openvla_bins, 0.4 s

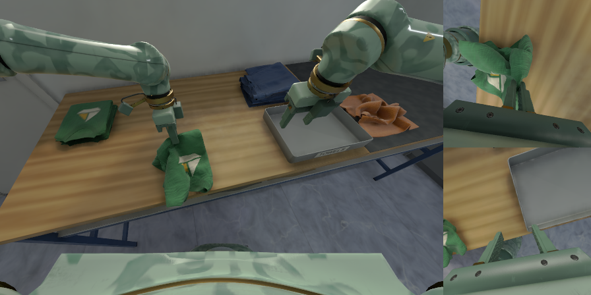R 205 -72 413, -1 42 91, 98 -16 8, 60. L -147 -28 472, 5 70 71, -24 -68 69, 6. Base. Head 0 55. Camera 472, 0 -57 -82

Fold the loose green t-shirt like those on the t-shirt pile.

128 128 128 128 128 128 139 122 122 161 122 130 127 12 128 128 128 128 128
